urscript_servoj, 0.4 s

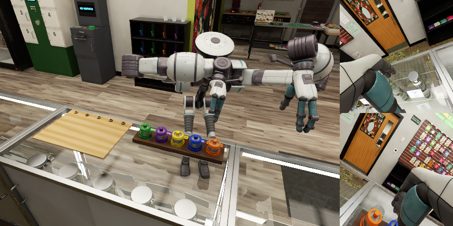R joints -25 142 87 120 56 -101 93, 737 -91 188, 39 -15 -91, 86 -30 42, 0, tips 29 54 100, 26 59 154, 8 55 93. L joints 145 39 -73 87 76 -95 45, 832 172 264, 0 0 -100, -100 0 0, 119, tips 21 14 152, 30 -130 154, 6 -130 154. Torso joints 282. Base. Camera 1462 -301 678, -84 2 -54, 1 100 2
servoj([-0.4387, 2.4858, 1.5256, 2.0879, 0.9695, -1.7697, 1.6308]) # right
rq_move(255) # right
set_thumb([0.029, 0.054, 0.100]) # right
set_index([0.026, 0.059, 0.154]) # right
set_middle([0.008, 0.055, 0.093]) # right
servoj([2.5387, 0.6728, -1.2689, 1.5133, 1.3259, -1.6613, 0.7933]) # left
rq_move(0) # left
set_thumb([0.021, 0.014, 0.152]) # left
set_index([0.030, -0.130, 0.154]) # left
set_middle([0.006, -0.130, 0.154]) # left
set_torso([0.282])
set_base([0.000, 0.000, 0.0000])

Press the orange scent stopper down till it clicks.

servoj([-0.3663, 2.4972, 1.5135, 2.0821, 1.0358, -1.7700, 1.6329]) # right
set_thumb([0.029, 0.055, 0.099]) # right
set_index([0.025, 0.059, 0.153]) # right
servoj([2.5396, 0.6734, -1.2683, 1.5139, 1.3262, -1.6617, 0.7932]) # left
set_base([0.000, 0.000, 0.0001])
